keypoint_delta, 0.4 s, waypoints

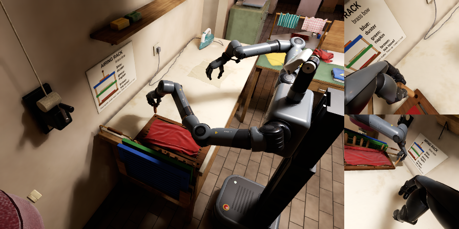R 282 805 1206, 0 100 0, -99 0 -12, 40, tips 17 19 124, 26 75 125, 6 75 125, -15 75 121. L -104 908 1048, 1 100 -1, 78 -1 -62, 10, tips 17 -35 123, 25 -62 124, 6 -62 124, -14 -43 56. Base. Camera 1885, 0 69 73, 100 0 0

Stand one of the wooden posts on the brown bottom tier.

R500500499504499501495499500t500500500i500500500r500500500 L500513499491500507507500495t504475490i499515495m500513494r500501501 B500500500
